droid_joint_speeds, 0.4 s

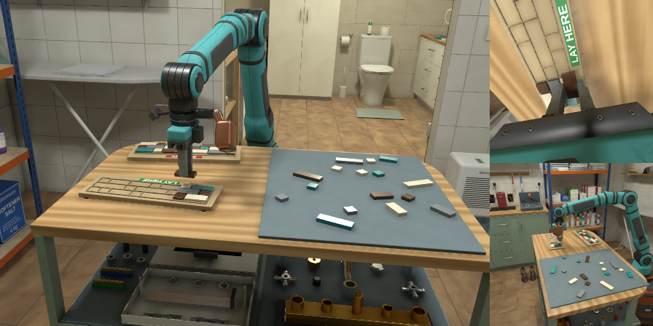R joints 32 18 85 1 77 -95, 720 -407 63, 0 1 -100, -89 45 0, 24. Camera 1755 -537 492, -90 25 -37, 26 97 2

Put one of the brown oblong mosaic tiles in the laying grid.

[0.06, 0.05, -0.01, -0.01, -0.03, -0.10, 1.00]
